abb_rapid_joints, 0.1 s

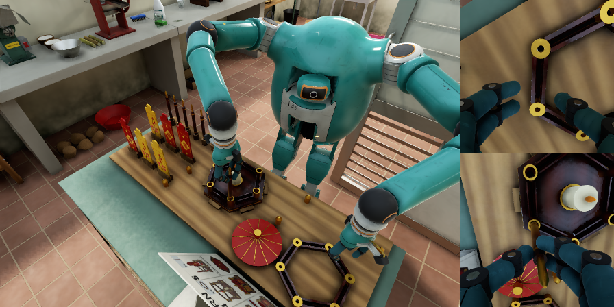R joints 112 40 -103 73 -62 74 58, 536 -92 182, -7 1 -100, -98 17 7, 4, tips 0 -12 146, 12 7 146, -12 10 148. L joints 84 60 -82 79 -87 75 -3, 541 283 84, -1 0 -100, 77 -63 -1, 36, tips 0 27 145, 12 -26 147, -12 -26 147. Torso joints 475. Base. Camera 960 189 776, -60 -39 -70, -52 85 -2
T_ROB_R: MoveAbsJ [112.1,39.8,-103.2,72.9,-62.1,74.3,57.9], vmax, fine, tool0;
T_ROB_R: g_MoveTo 3.9;
T_ROB_R: Set_thumb [0.0,-12.3,145.7];
T_ROB_R: Set_index [11.5,7.0,145.6];
T_ROB_R: Set_middle [-11.5,10.4,147.7];
T_ROB_L: MoveAbsJ [84.2,59.5,-82.0,78.6,-86.9,75.3,-2.7], vmax, fine, tool0;
T_ROB_L: g_MoveTo 36.3;
T_ROB_L: Set_thumb [0.0,27.4,145.4];
T_ROB_L: Set_index [11.5,-25.9,146.5];
T_ROB_L: Set_middle [-11.5,-26.2,146.5];
Set_torso [474.8];
Set_base [0.0,0.0,0.0];

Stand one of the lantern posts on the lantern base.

T_ROB_R: MoveAbsJ [112.2,40.0,-103.2,72.9,-62.1,74.4,57.8], vmax, fine, tool0;
T_ROB_R: g_MoveTo 6.4;
T_ROB_R: Set_thumb [0.0,-14.3,145.7];
T_ROB_R: Set_index [11.5,9.0,145.6];
T_ROB_R: Set_middle [-11.5,12.4,147.7];
T_ROB_L: MoveAbsJ [84.3,59.5,-82.0,78.7,-86.9,75.4,-2.7], vmax, fine, tool0;
T_ROB_L: g_MoveTo 35.8;
T_ROB_L: Set_thumb [0.0,26.6,145.5];
T_ROB_L: Set_index [11.5,-25.7,146.5];
T_ROB_L: Set_middle [-11.5,-25.9,146.5];
Set_base [0.1,0.0,0.0];
